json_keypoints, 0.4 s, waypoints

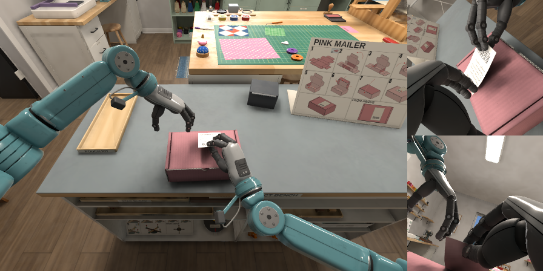R 480 -24 926, 75 51 -42, 50 -2 87, 0, tips 16 41 124, 21 52 125, 4 53 125. L 546 94 936, 0 7 -100, -8 99 7, 78, tips 15 0 125, 21 -93 125, 4 -94 126. Base. Head 0 48. Camera 159 0 1331, 67 0 -74, 0 -100 0
{"right": {"points": [390.1, -84.6, 976.8, 475.4, -23.7, 917.6, 485.4, -24.1, 934.9], "thumb": [15.6, 41.1, 123.8], "index": [21.2, 52.0, 124.8], "middle": [4.2, 53.4, 124.7]}, "left": {"points": [546.3, 85.8, 1055.5, 541.8, 143.0, 939.2, 549.8, 45.4, 932.4], "thumb": [15.3, -0.2, 124.5], "index": [21.0, -93.3, 125.1], "middle": [4.1, -93.5, 125.6]}, "base": [0.0, 0.0, 0.000], "head": [0.000, 0.839]}

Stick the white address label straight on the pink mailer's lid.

{"right": {"points": [381.1, -84.6, 963.8, 466.5, -23.7, 904.6, 476.5, -24.1, 922.0], "thumb": [16.5, 47.5, 121.6], "index": [20.7, 47.0, 122.8], "middle": [4.3, 51.3, 123.6]}, "left": {"points": [546.2, 85.8, 1055.7, 541.8, 143.1, 939.4, 549.8, 45.2, 932.6], "thumb": [15.4, 0.0, 124.5], "index": [20.9, -93.0, 125.5], "middle": [4.2, -93.6, 124.9]}, "base": [-0.1, -0.1, 0.000]}
